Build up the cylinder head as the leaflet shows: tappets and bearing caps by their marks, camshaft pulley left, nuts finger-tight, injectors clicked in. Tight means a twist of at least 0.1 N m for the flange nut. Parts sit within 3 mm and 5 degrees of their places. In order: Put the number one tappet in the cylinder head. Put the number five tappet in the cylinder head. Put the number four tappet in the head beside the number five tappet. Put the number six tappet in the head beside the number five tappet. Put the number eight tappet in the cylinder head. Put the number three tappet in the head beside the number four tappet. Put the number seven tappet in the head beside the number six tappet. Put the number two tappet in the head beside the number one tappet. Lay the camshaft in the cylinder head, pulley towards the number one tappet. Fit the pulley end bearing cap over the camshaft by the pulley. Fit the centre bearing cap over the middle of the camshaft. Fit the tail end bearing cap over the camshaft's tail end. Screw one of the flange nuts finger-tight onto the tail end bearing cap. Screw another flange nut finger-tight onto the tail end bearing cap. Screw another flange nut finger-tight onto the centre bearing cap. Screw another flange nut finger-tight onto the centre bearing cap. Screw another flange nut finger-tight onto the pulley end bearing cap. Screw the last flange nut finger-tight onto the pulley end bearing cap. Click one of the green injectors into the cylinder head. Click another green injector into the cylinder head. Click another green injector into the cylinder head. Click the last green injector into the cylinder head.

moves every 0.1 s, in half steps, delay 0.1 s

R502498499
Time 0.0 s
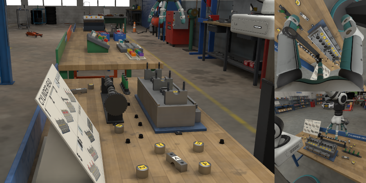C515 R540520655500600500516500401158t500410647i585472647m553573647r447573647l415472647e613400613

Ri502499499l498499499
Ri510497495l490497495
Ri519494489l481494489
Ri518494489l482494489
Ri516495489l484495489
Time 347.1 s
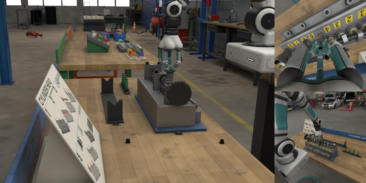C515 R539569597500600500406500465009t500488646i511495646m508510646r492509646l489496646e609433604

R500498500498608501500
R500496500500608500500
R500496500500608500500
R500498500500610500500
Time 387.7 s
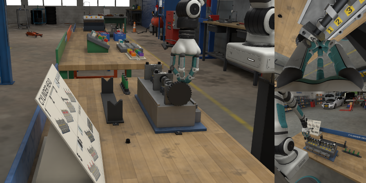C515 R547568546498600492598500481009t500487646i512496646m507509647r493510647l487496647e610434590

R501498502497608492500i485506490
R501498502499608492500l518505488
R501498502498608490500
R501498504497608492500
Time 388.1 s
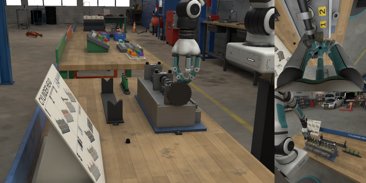C515 R547568546498600493555495417008t500488646i511496646m508509647r494511647l488497646e609434590

R503498503497608492500
R503498501497608492500
R501498502498608490500t500511494m486486487r509482488
R503498503497608491500
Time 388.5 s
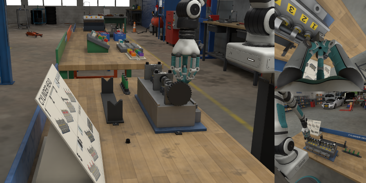C515 R547569546498600492478492403008t500488646i511496646m508509647r494511647l488496646e610434590

R503498503497608492500
R503498503499608492500
R503498501498608490500
R501498504497608491500
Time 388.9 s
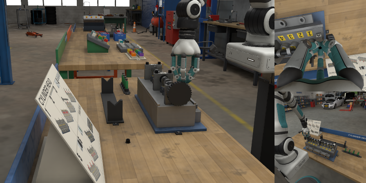C515 R547569546498600493415495448008t500488646i511496646m508509647r494511647l488496646e609434590

R503498503497608492500
R503498503497608492500
R503498503497608492500m486486487r508481487l517506489
R503498501497608492500
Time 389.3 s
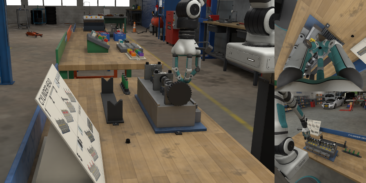C515 R547569546498600493403500525008t500488646i511496646m508509647r494511647l488496646e609434590

R503498501497608492500
R503498501497608491500
R503498501497608491500
R503498501497608492500
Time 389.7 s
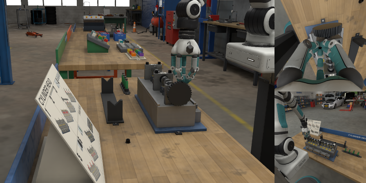C515 R547569546499600492451506587008t500488646i511496646m507509647r493510646l488496646e609434590

R503498501499608492500
R503498501497608492500
R503498501497608492500
R503498501497608492500
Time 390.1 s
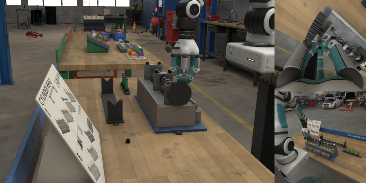C515 R547569546499600493529508595008t500488646i511496646m507509646r493510646l488496646e609434590

R503498501498588494500
R503498501499546496500
Ri486506491m485487488r508482488
hold
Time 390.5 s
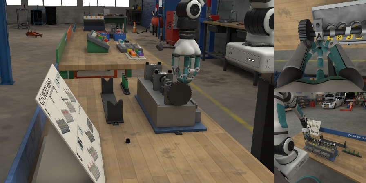C515 R547569546499600492578506562008t500487647i511496646m507509646r493510646l488496646e609434590

hold
R503498501500502500500t500507496i492503495m492493494r505490494l510503494
Rt500501500i499500500m500499500r501499500l501500500
R503496501500496500500t500499500i501500500m501500500r500501500l499500500
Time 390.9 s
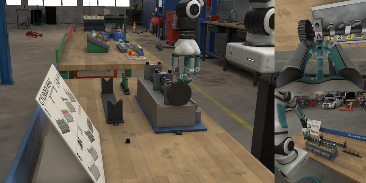C515 R547569546499600492579506562008t500487647i511497646m506509646r492509646l487496646e609434590

R503496501499486503500i501500500m501500500
R503496501499458504500t500499499i500500499m500500499r499500499
R501494502500428506500i500499499m500500499r499500499l499500499
R501492502501408508500t500497499i503498499m502503499r498503500l496499500
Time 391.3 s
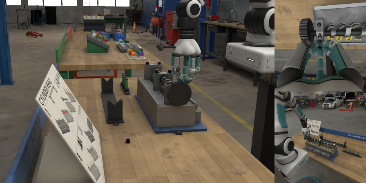C515 R547568546498600492570507571012t500485647i514496646m508511647r492511647l486496647e610434590

R501494502501400508500r498503500l497499500
R503496501503396508500
R501498502503396508500i501500500
R501498502501396508500i500500501m501501500r499501500
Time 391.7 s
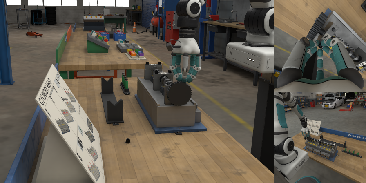C515 R547568546498600492505508600018t500482646i516494645m510513646r490513646l483495646e610434590

R501498504501396508500i500500501
R501498504501394508500i501500501
R501498504501394508500
R501498502501396508500
